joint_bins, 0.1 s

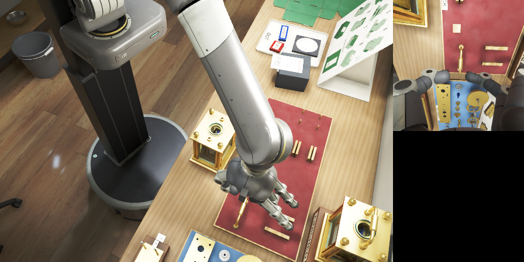R joints 7 47 -4 84 -12 58 -44, 682 -102 125, -1 1 -100, 96 28 -1, 28, tips 0 -28 158, 30 121 160, 0 23 160, -30 124 157. Torso joints 871. Base. Camera 799 -410 885, -38 41 -83, 75 66 -1

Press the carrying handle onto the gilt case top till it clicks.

129 133 128 125 129 125 128 42 128 130 127 128 127 129 128 126 127 128 127 129 128 128 128 128
